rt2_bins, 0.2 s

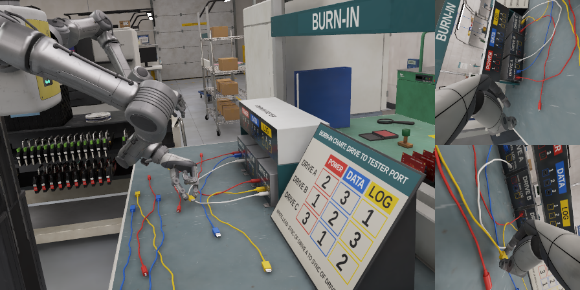R 506 -68 40, 15 -57 -81, 97 25 0, 4, tips 16 36 134, 17 63 136, 7 49 68, -11 47 60. L 511 427 206, 35 46 -82, -80 60 0, 12, tips 15 -30 134, 17 -71 136, 7 -47 80, -11 -44 71. Base. Camera 459 -1195 523, 12 95 -28, 99 -15 -7

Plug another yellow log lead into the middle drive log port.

0 127 140 156 128 128 143 255 128 127 128 128 130 129 128 128 128 128 128 128 128 128 128 128 128 128 226 128 128 128 128 128 128 128 128 128 128 128 128 128 128 128
